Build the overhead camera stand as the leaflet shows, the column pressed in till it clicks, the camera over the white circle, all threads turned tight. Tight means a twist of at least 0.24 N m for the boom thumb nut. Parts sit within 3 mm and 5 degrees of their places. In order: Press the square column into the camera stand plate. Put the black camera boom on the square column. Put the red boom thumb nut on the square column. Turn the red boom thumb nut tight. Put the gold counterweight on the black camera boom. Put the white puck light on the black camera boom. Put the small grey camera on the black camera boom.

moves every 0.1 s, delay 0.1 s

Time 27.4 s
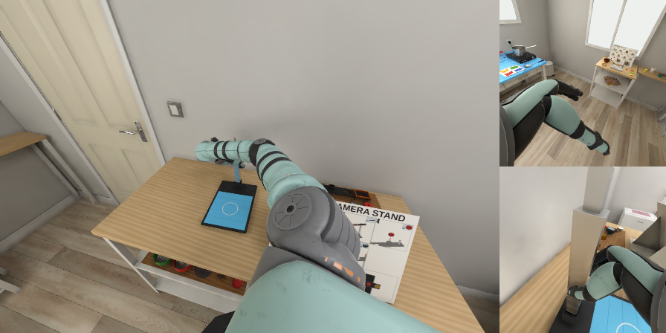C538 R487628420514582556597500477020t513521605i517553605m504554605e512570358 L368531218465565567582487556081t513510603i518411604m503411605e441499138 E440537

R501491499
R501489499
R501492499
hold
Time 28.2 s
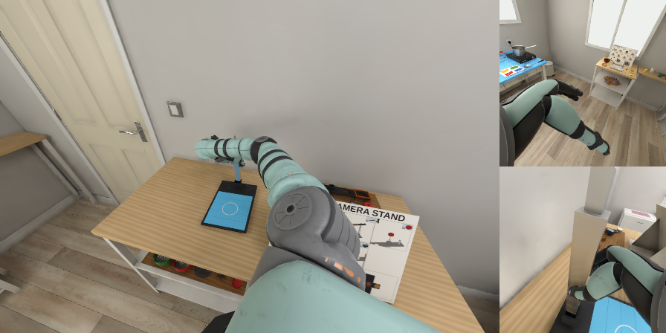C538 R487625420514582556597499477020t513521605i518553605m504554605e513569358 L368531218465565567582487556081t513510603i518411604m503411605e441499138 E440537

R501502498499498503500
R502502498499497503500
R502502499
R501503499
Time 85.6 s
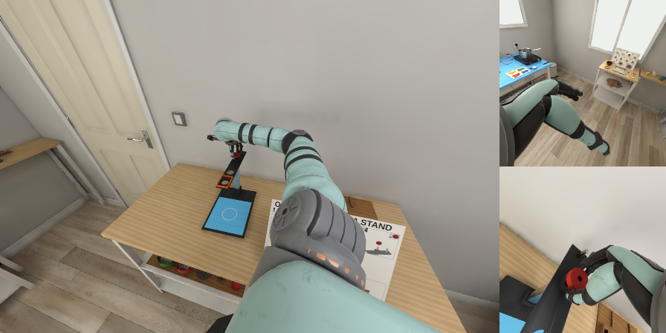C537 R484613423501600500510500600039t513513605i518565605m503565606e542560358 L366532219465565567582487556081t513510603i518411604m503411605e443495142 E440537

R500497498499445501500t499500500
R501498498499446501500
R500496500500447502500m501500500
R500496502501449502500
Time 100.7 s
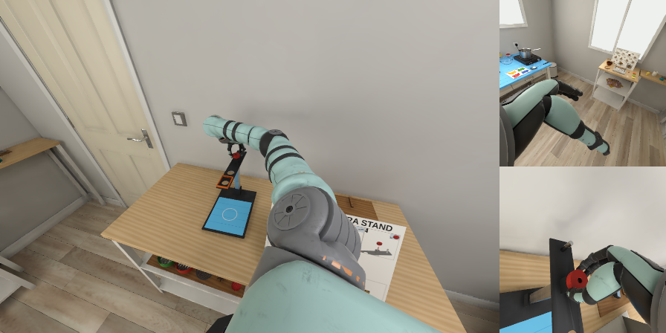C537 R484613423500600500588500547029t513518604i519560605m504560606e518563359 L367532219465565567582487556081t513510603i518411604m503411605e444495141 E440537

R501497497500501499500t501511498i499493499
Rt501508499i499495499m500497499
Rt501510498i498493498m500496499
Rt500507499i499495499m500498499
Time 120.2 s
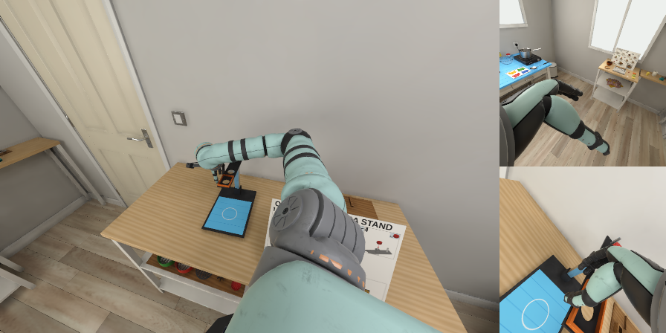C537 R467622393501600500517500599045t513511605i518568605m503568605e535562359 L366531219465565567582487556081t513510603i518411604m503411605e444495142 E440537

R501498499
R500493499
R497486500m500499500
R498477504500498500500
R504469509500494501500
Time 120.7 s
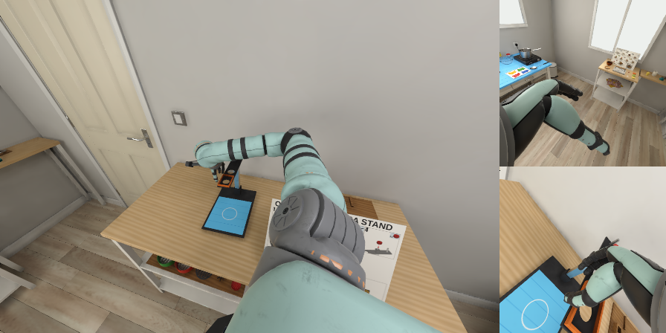C537 R466617394501600500516500599044t513511605i518568605m503567605e535560359 L366531219465565567582487556081t513510603i518411604m503411605e444495142 E440537

R512472518500489501500
R519483528500483500500
R522490534500480500500
R523492535500479500500
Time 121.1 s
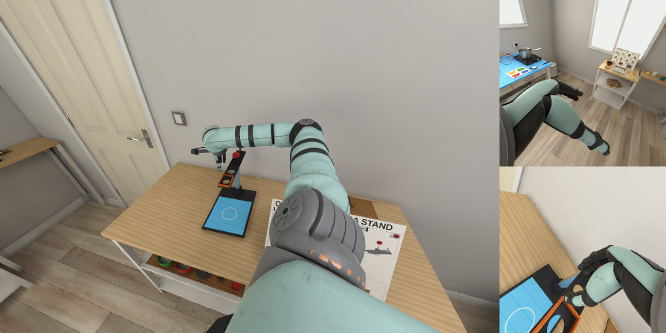C537 R471609403501600500496500600044t513511605i518568605m503567605e544552357 L367531219465565567582487556081t513510603i518411604m503411605e444495142 E440537

R523493536500478501500
R523493536500478501500
R519496530501482501500
R513505520501488501500
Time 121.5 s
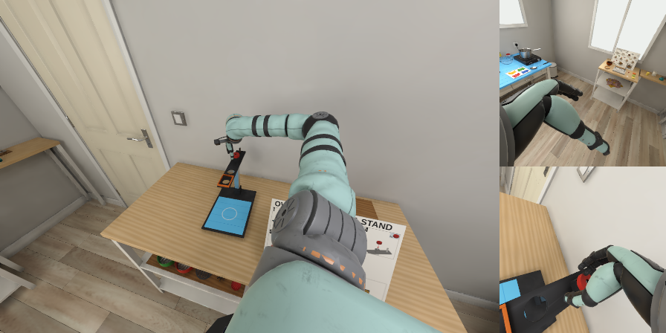C537 R482607420500600499462501592044t513511605i518568605m503567605e549548355 L366531219465565567582487556081t513510603i518411604m503411605e443495142 E440537

R507511511501494500500
R503512503
R501508499t500505500i499495500m500495500
hold
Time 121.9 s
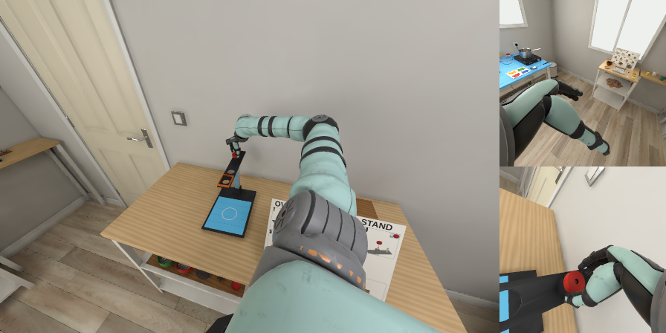C537 R484612423501600500457500590042t513512605i518567605m503566605e548551355 L366531219465565567582487556081t513510603i518411604m503411605e443495142 E440537

Rt500505500i500495500m500495500
R500498498500499500500t500505500i500495500m500495500
Rt500504500i500494500m500495500
Rt500499500i500494500m500495500
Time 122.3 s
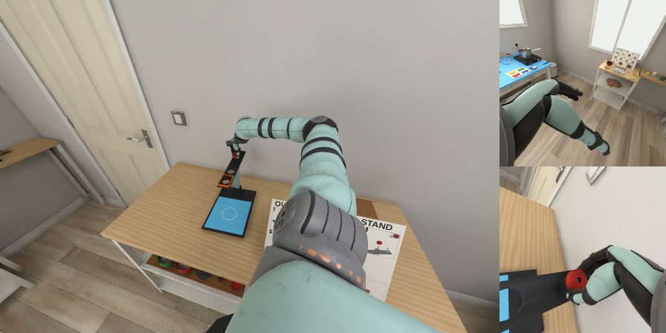C537 R484612423501600500456500590032t513516605i518561606m503561606e548551356 L366531219465565567582487556081t513510603i518411604m503411605e443495142 E440537

Rt500505499i500496499m500498499
Rt501516496i500491497m500496498
Rt502526492i499486495m500493497
Rt502526492i499485495
R501497498500501500500t502526492i499484495m501491497
hold
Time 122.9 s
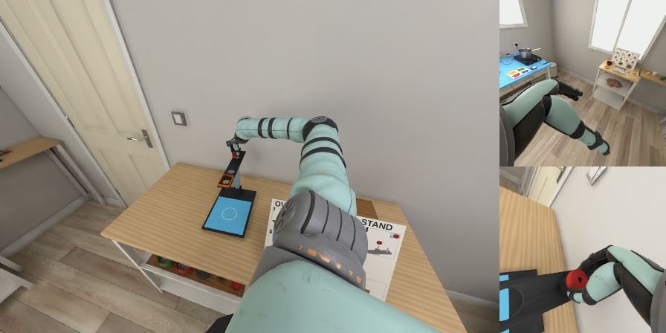C537 R484613423500600500456501590028t513518604i518559605m503559605e548551356 L366531219465565567582487556081t513510603i518411604m503411605e443495142 E440537

R500497499500506500500i500483495
R500497499501513500500
R501498498501521500500
R500498498500527500500
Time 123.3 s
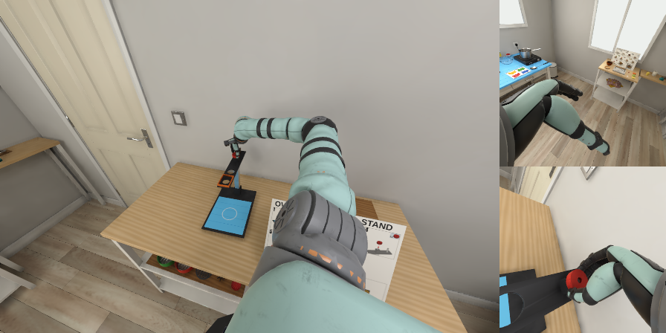C537 R484613423500600500475500597028t512518604i519559605m504559605e547552356 L366531219465565567582487556081t513510603i518411604m503411605e443495142 E440537

R500497499500530500500
R500498499500532500500e481507506
R500498498500532499500
R501497498500532499500
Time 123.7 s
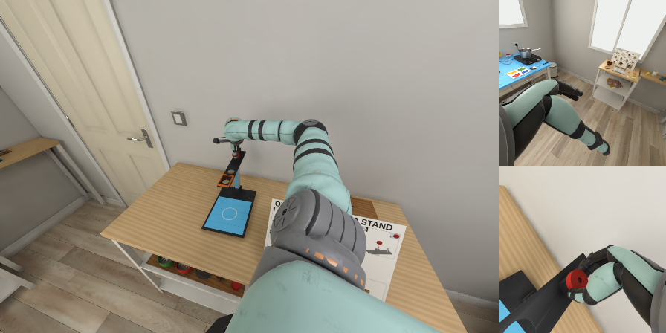C537 R484613423500600499516501599028t511518604i519559605m504559605e539556358 L366531219464565567582487556081t513510603i518411604m503411605e444494142 E440537

R500497499501532500500
R500498498501531500500t505525492
R501498498500531499500
R501498498500532499500
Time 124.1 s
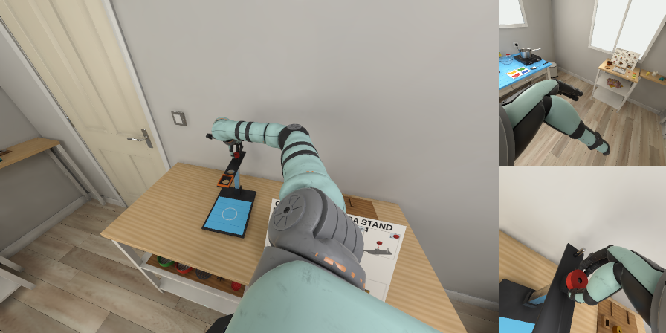C537 R484613423500600500560500580028t511518604i519558605m504559605e528560360 L367531219464565567582487556081t513510603i518411604m503411605e444495142 E440537

R500498498500529499500
R500497498500524500500t506526492i497484495
R500497498500516500500
R501498498500507500500
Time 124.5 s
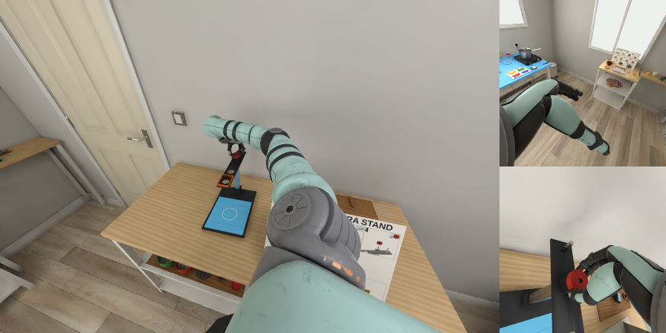C537 R484613423500600500586500550028t511518604i519559605m504559605e517562360 L367531219465565567582487556081t513510603i518411604m503411605e444495142 E440537

hold
Rt508526492
hold
R500497498500501500500t504513497i499492498m500495499
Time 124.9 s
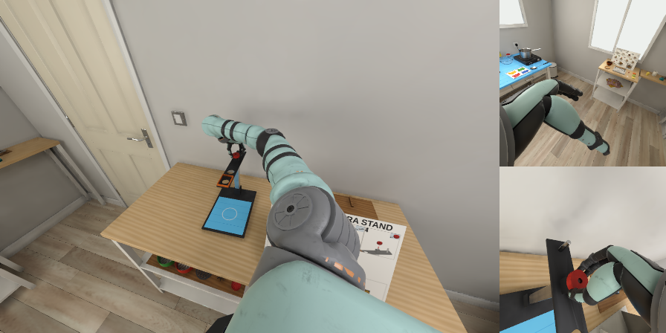C537 R484613423500600500588500548028t511518604i518559605m504559605e516562360 L367531219465565567582487556081t513510603i518411604m503411605e444495142 E440537

R500497498500502500500t499500500i500499500m500499500
R500498498500494500500t499499500i500501500m500501500
R500498498500480500500t500499500i500501500m500502500
R501498498500466500500t500499500i500502500m500502500
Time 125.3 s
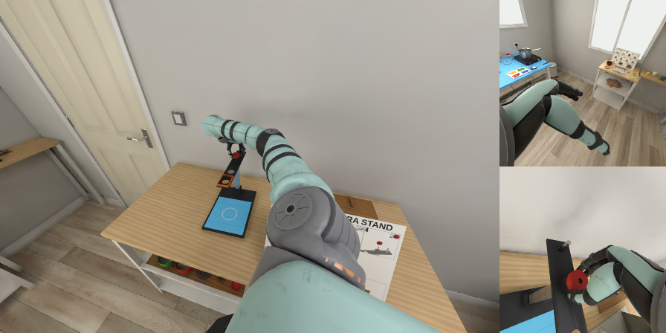C537 R484613423501600499584500554032t510516604i518561605m503561606e520562360 L367531219465565567582487556081t513510603i518411604m503411605e444495142 E440537

R502498498500454500500t500498500i500502500m500502500
R501497498500452501500t501495500i500505500m500504500
R501497498500458501500t502497500
R500498499500471501500i500502500
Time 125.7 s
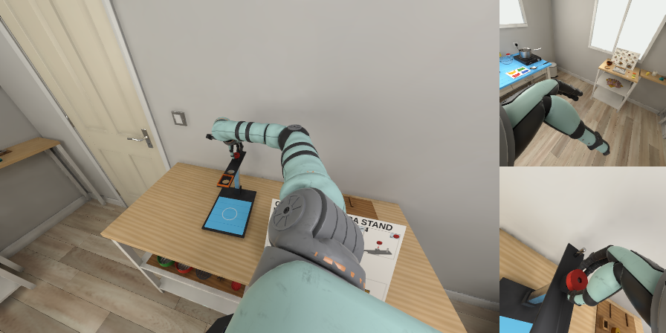C537 R484613423501600500534500594039t511513604i518564605m503564606e538557359 L367531219465565567582487556081t513510603i518411604m503411605e443495142 E440537

R500498499500487501500t501500500
Rt501506500i500495500m500494500
Rm500494500
R500498499500501500500i500495500m500494500
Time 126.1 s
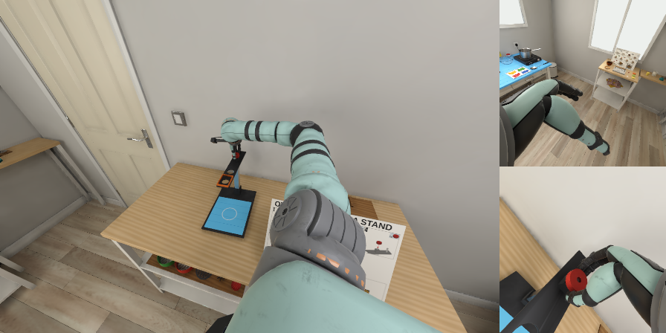C537 R484613423501600500515500599035t513515604i518563605m503563606e541556358 L366531219465565567582487556081t513510603i518411604m503411605e443495142 E440537

R500498499500502500500t500504500i500495500m500494500
R501498499500505500500t500501500i500499500m500499500
R501498498500511500500t501511498i499494499m500497498
R500498498500518500500t502521495i499488497m500494497
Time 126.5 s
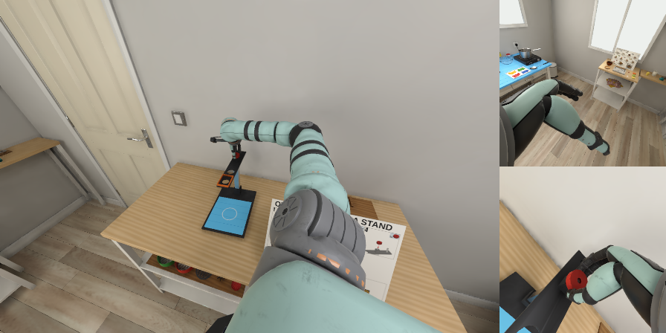C537 R484613423501600500524500597031t512517605i518561605m503559606e539557358 L366531219465565567582487556081t513510603i518411604m503411605e443495142 E440537

R500498499500524500500t503526491i499484495m501491496
R500498499500528500500t504525492
R500498498500529499500t507526492i499484495m500489497
R501498498500529499500t509526492
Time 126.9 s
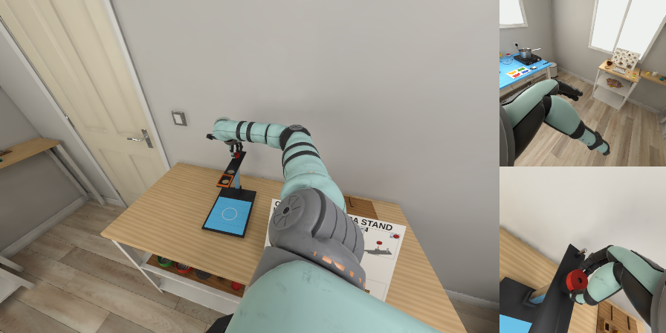C537 R484613423500600499556501583028t507519604i519559605m504560605e529561360 L366531219465565567582487556081t513510603i518411604m503411605e444495142 E440537

R501498498501529500500t511526492
R501497498501526500500
R500497498500521499500t514526492
R501498498500514499500
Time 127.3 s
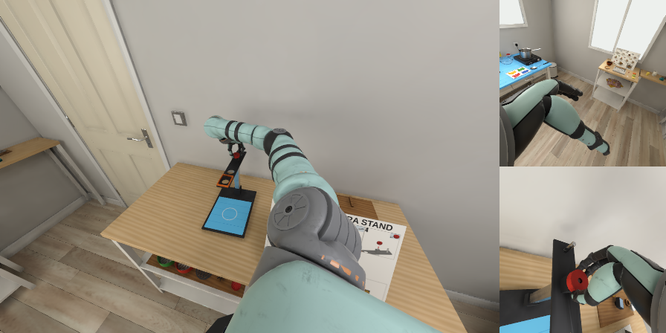C537 R484613423500600500584500555027t507519604i520558605m503559606e518563360 L367531219465565567582487556081t513510603i518411604m503411605e444495142 E440537

hold
hold
Rt513526491
R501498497500501500500
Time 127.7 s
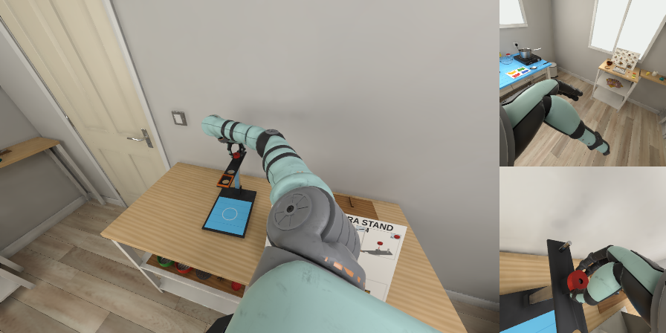C537 R484613423501600500588499548027t508519604i520558605m503559606e517563359 L367531219465565567582487556081t513510603i518411604m503411605e444495141 E440537

hold
hold
R501497498500500500500
Rt513526491i497484495m501488496
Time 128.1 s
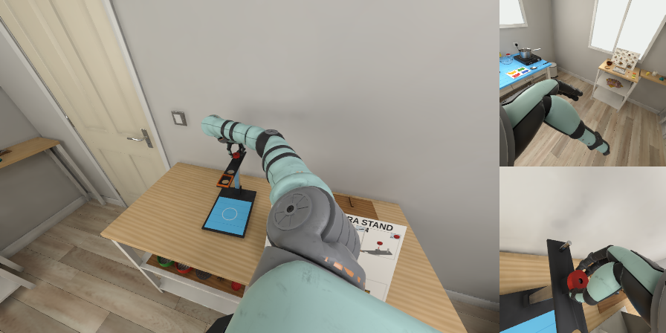C537 R484613423501600500588499548027t510519604i520558605m503560606e516563359 L367531219465565567582487556081t513510603i518411604m503411605e444495141 E440537

hold
hold
R501498498500500500500
hold
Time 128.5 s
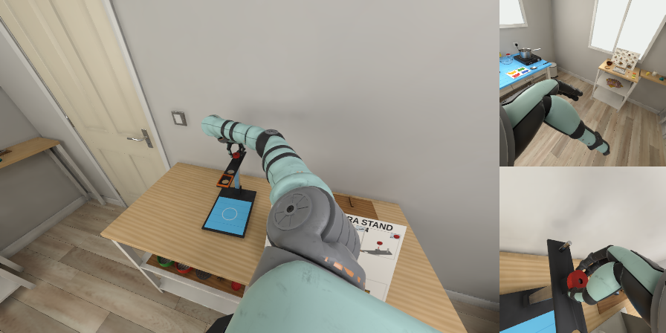C537 R484613423501600499587499549028t512519604i520558605m503559606e516563359 L367531219465565567582487556081t513510603i518411604m503411605e444495141 E440537

hold
hold
R501498497500503500500t508519495i497489497m500492497
R502498497500502501500t503506499i499497499m500498499
R502498497500492501500t500499500i500501500m500501500
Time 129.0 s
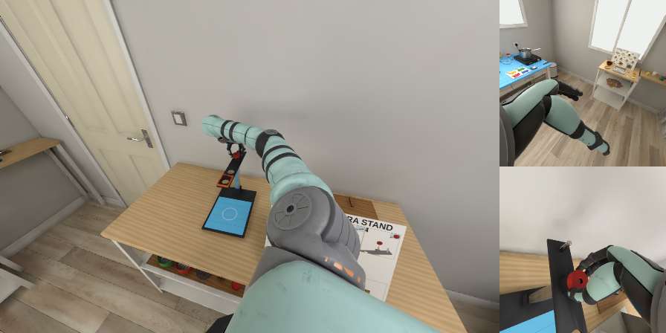C537 R484613423501600499588500548029t512518604i520559605m503560606e516563359 L367531219465565567582487556081t513510603i518411604m503411605e444495141 E440537

R502498497500480500500t500499500i500501500m500501500
R502498498500467500500t500498500i500501500m500502500
R501498498500459500500t500498500i500502500m500503500
R501498498500462501500t500494500i500506500m500506500
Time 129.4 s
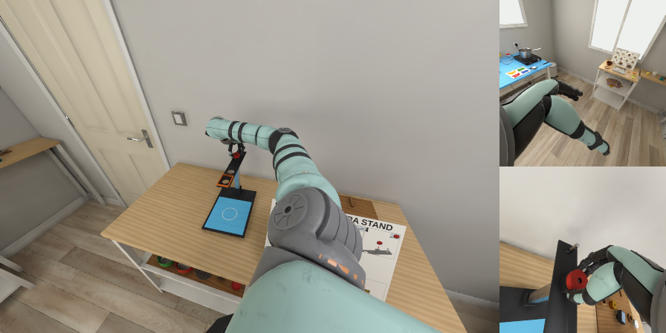C537 R484613423501600500557500582034t512515605i520561605m503562606e530561360 L367531219465565567582487556081t513510603i518411604m503411605e444495142 E440537

R500498499500471501500t500495500i499507500m501504500
R500498499500483500500t500498500i498504500
R500498499500493500500t500505500i498497500m501496499
Rt501507500i499495500m500494499
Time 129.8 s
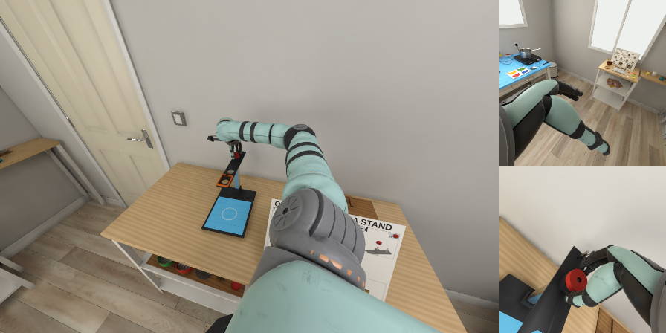C537 R484613423501600500532500595038t512514605i518565605m504564605e537558359 L366531219465565567582487556081t513510603i518411604m503411605e443495142 E440537

R499498498500501501500i500495500
R500498498500502501500t500505500i500495500m500495500
R501497499500503500500t500499500i500495500m500500501
R501497499500508500500t500504499i500498500m500499500
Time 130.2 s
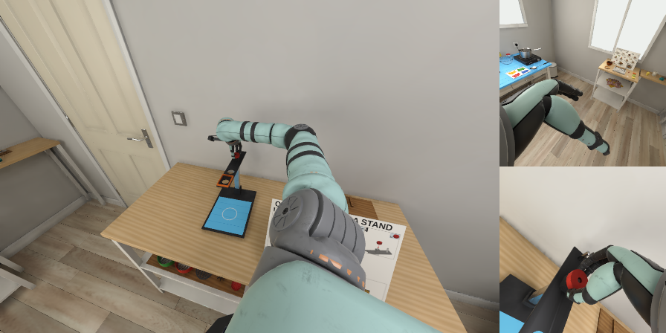C537 R484613423500600500535500594032t513516605i518561605m504561606e537559359 L366531219465565567582487556081t513510603i518411604m503411605e444495142 E440537

R501498498500515500500t501514496i499493498m500496498
R500498498500523500500t502520495i499490497m500494498
R500498499500528500500t502516497i499491498m500496499
R500498499501530499500t504517496i499490498m500495499
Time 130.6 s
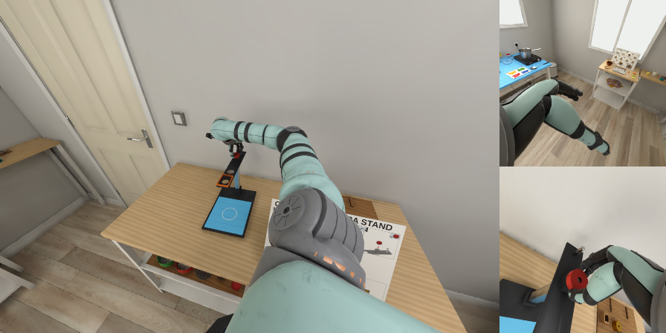C537 R484613423500600499567501574029t508519604i518560605m503560605e529561360 L366531219465565567582487556081t513510603i518411604m503411605e444495142 E440537

R501497498501530499500t507520495i499489497m500494498
R501497499500525500500t510522494i499487497m500493498
R500498499500519499500t512524493i499485496m500493498
R500497498500511499500t514524493
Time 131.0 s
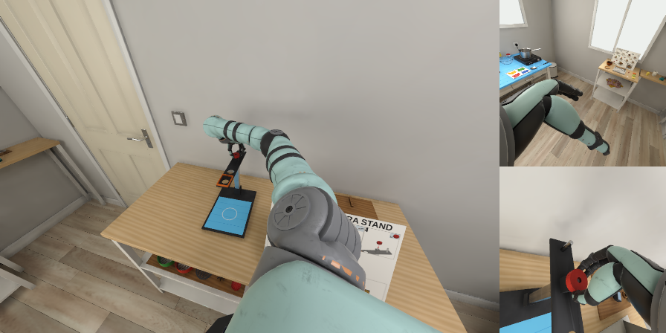C537 R484613423501600499588500548026t505521603i519560605m503558605e517564360 L367531219464565567582487556081t513510603i518411604m503411605e444495142 E440537

Rt515524493
Ri498485495
Rt516523492i497484495
Rt513518496i498488497m500496499
R499498501t505506499i500496499m500499499
R499498502t500499500i501500500m500501500
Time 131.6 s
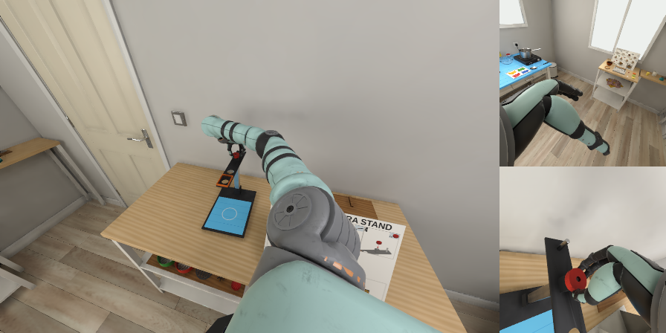C537 R484613423501600499588499547026t505520604i519560605m503558605e515564360 L366531219464565567582487556081t513510603i518411604m503411605e443495142 E440537

R499498502500495501500t500499500i501501500m500501500
R499498501500488501500t501499500i500502500m500502500
R500498500500480500500t502498500i500502500m500502500
R500498500500475500500t503494500i500506500m500505500
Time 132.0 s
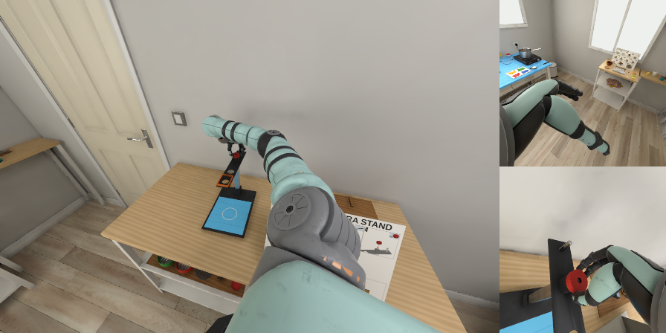C537 R484613424501600499582500558031t503518604i520562605m503561605e521563360 L366531219465565567582487556081t513510603i518411604m503411605e444495142 E440537

R501498499500478501500t507493500i499505500m501506500
R501497498500483501500t508495501i499502500
R501498498500490500500t506499501i499499500m500501500
Rt503504500i499497500m500497500
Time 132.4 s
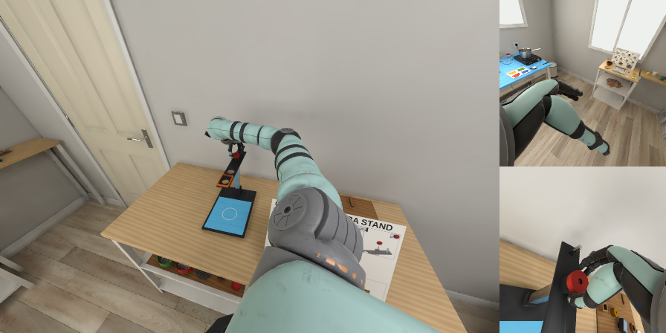C537 R483613424501600500560500580042t511511604i519566605m504567605e528562360 L366531219465565567582487556081t513510603i518411604m503411605e443495142 E440537

R500498499t501506500i499495500m500495500
Ri499495500m500495500
R500498499500502500500t500504500i500495500m500496500
R501498499500503500500t500499500i500495500m500496500
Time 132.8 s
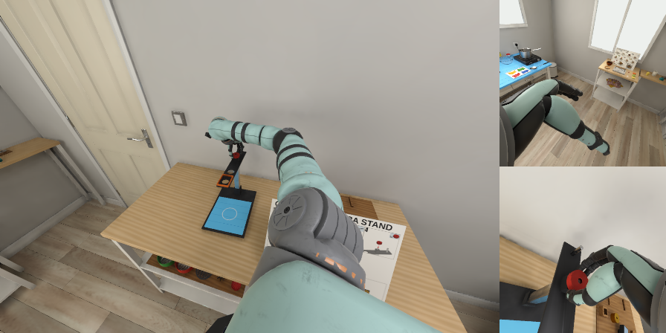C537 R484613424501600499561500579033t512516604i518561605m503561605e528562360 L366531219465565567582487556081t513510603i518411604m503411605e444495142 E440537

R501498499500506501500i501500500m500496500
R501498498501512500500t501505500i500497500m500499500
R500498498501518500500t502519496i499489497m500496498
R500498498500521500500t503529491i499482494m500492497
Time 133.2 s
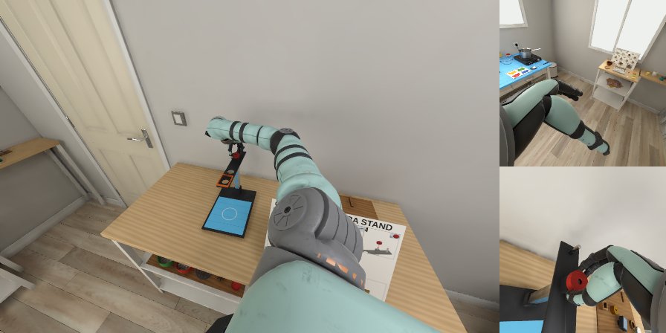C537 R483613424500600500574500567030t512517604i518559605m503560605e523563360 L366531219464565567582488556081t513510603i518411604m503411605e443495142 E440537

R500498498500518500500t504530490i499481494m500490497
R500497498500514499500t506530489i499481493m501489496
R501497498500508500500t508530489i498480493m501488496
hold
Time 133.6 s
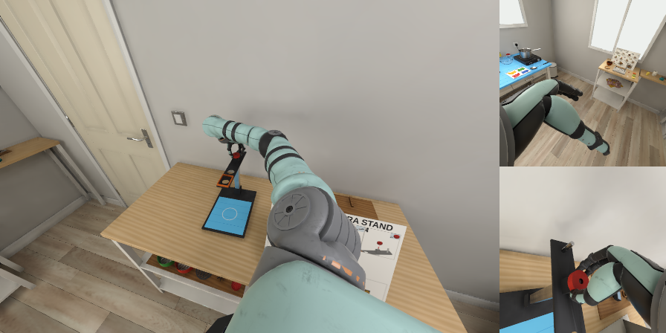C537 R484613424501600499586500551027t508519604i520557605m504560605e517564359 L367531219465565567582487556081t513510603i518411604m503411605e444495141 E440537

Rt510530489
hold
Rt508523493i498485495m500491497
Rt503508499i499495499m500497499
Rt500499500i500501500m500501500
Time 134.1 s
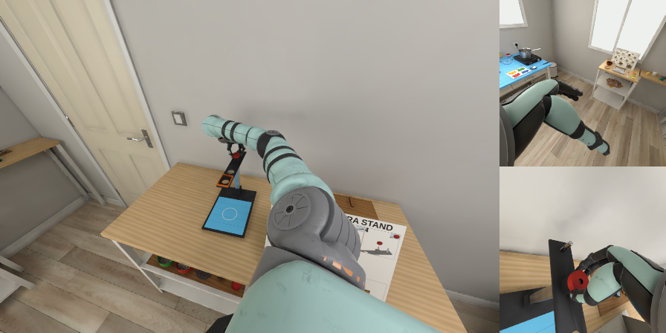C537 R484613424500600499586500551030t507517604i520558605m504561605e517564359 L367531219465565567582487556081t513510603i518411604m503411605e444495142 E440537

Rt500499500i500501500m500501500
Rt500499500i500502500m500502500
Rt500498500i500502500m500502500
Rt501494500i500505500m500505500
Rt503491500i499512500m500509500
Rt504493500i498509500m500507500
